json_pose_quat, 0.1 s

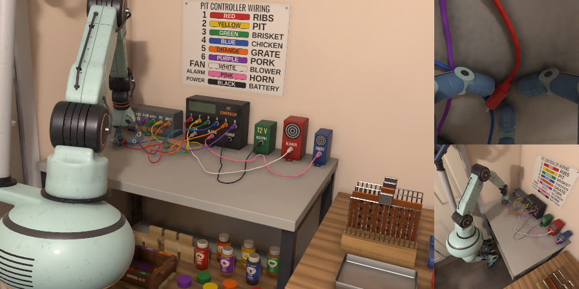R 468 243 2, 17 10 -98, -50 87 0, 27, tips 0 -21 133, 18 11 132, -19 11 133. Base. Camera -884 -747 529, 87 39 -30, 42 -91 4
{"arm": {"position": [0.468, 0.243, 0.002], "rotation": [0.097, -0.257, 0.961, 0.028], "gripper": 0.027, "thumb": [0.000, -0.021, 0.133], "index": [0.018, 0.011, 0.132], "middle": [-0.019, 0.011, 0.133]}, "base": [0.000, 0.000, 0.000]}

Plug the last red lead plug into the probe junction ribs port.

{"arm": {"position": [0.469, 0.243, 0.000], "gripper": 0.025, "thumb": [0.000, -0.019, 0.133], "index": [0.017, 0.009, 0.133], "middle": [-0.017, 0.010, 0.133]}}
